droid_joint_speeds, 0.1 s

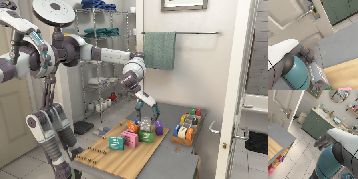R joints 3 77 65 119 90 -107 19, 405 -563 1391, 0 0 -100, 100 0 0, 119, tips 21 -14 152, 30 130 154, 6 130 155. L joints 97 23 -93 105 45 -87 89, 682 -72 991, -5 4 -100, -100 -8 4, 53, tips 22 -19 153, 33 -93 155, 9 -93 155. Torso joints 526. Base. Camera 952 -1081 1490, -31 90 -29, 95 32 -1

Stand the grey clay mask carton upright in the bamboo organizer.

[0.01, 0.00, 0.01, 0.00, 0.01, -0.01, 0.01, 0.00, 0.000, 0.000, 0.000, 0.000, 0.000, 0.000, 0.000, 0.000, 0.000, 0.01, 0.04, 0.09, -0.41, 0.18, -0.38, 0.44, 0.68, 0.000, 0.000, 0.000, 0.000, 0.000, 0.000, 0.000, 0.000, 0.000, -0.003, 0.000, 0.000, 0.00]
